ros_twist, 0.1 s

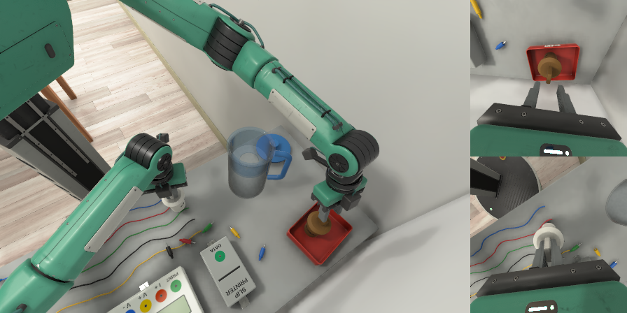R 390 5 893, 0 1 -100, 80 60 1, 10. L 802 113 944, 19 -16 -97, 63 78 0, 36. Base. Camera 655 -168 1507, -21 50 -84, 91 41 2

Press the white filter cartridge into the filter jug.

right_twist: {linear: {x: 0.001, y: 0.006, z: 0.011}, angular: {x: 0.00, y: 0.00, z: 0.00}}
right_gripper: {position: 0.000}
left_twist: {linear: {x: 0.000, y: 0.000, z: 0.000}, angular: {x: 0.00, y: 0.00, z: 0.00}}
left_gripper: {position: 0.036}
cmd_vel: {linear: {x: 0.000, y: 0.000}, angular: {z: 0.00}}
